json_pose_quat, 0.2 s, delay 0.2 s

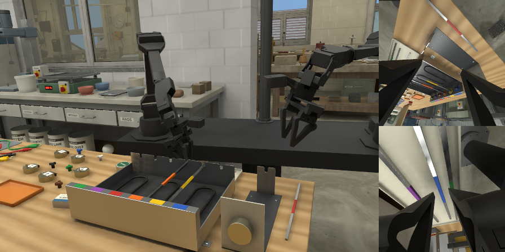R 323 -230 831, 5 37 -93, -99 13 0, 24. L 488 92 989, 11 -35 -93, 96 28 1, 66. Camera 1230 69 1239, -91 -29 -28, -29 96 -5
{"right": {"position": [0.323, -0.230, 0.831], "rotation": [0.142, -0.647, 0.739, 0.125], "gripper": 0.024}, "left": {"position": [0.488, 0.092, 0.989], "rotation": [0.153, 0.590, 0.785, -0.110], "gripper": 0.066}}

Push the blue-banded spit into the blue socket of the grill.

{"right": {"position": [0.318, -0.276, 0.840], "rotation": [0.224, -0.630, 0.719, 0.190], "gripper": 0.032}, "left": {"rotation": [0.154, 0.589, 0.786, -0.110]}}
